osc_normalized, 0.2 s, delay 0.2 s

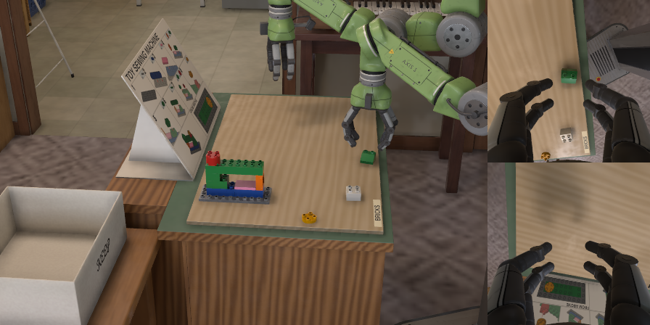R 403 -492 154, 0 0 -100, 13 99 0, 50, tips 18 -33 146, 18 33 147, -18 33 146, -18 -33 146. L 277 -192 74, 0 0 -100, -83 55 0, 49, tips 18 33 147, 18 -33 147, -18 -33 147, -18 33 147. Base. Camera 968 1285 891, -22 -85 -48, -97 26 -2

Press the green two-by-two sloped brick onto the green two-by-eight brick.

[0.000, 0.000, 0.000, 0.000, 0.000, 0.000, 0.20, 0.000, 0.000, 0.000, 0.000, 0.000, 0.000, 0.000, 0.000, 0.000, 0.000, 0.000, 0.000, -0.001, -0.009, -0.097, 0.001, 0.000, -0.029, 0.21, 0.000, 0.000, 0.000, 0.000, 0.000, 0.000, 0.000, 0.000, 0.000, 0.000, 0.000, 0.000, 0.000, 0.000, 0.000]
